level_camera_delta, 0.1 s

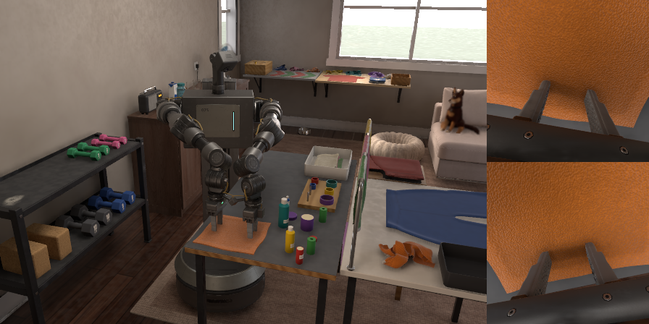R -101 884 1541, 0 100 0, -34 0 -94, 49. L 44 886 1489, 0 100 0, 33 0 94, 50. Base. Camera 906, 0 36 93, 100 -1 0

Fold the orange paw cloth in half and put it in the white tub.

R499505499500500500500 L500504500500500500500 B500500500
